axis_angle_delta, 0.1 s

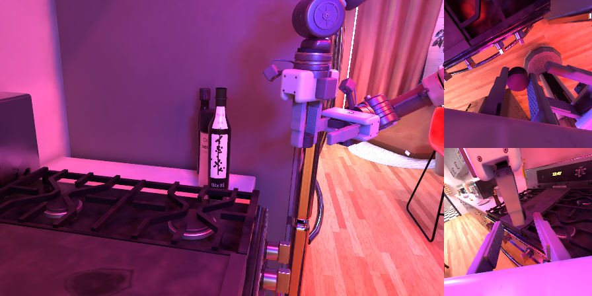R 508 124 235, 65 76 -9, 76 -65 0, 54. L 531 152 221, 0 0 -100, -64 -77 0, 32. Camera 574 792 405, 17 -94 -30, -98 -18 4

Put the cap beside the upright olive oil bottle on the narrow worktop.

right position: 1.9 2.6 -0.2; rotation: -0.33 0.04 0.94 0.6
left position: 0.0 0.1 0.0; rotation: -1.00 0.00 0.05 0.1; gripper: 2.1
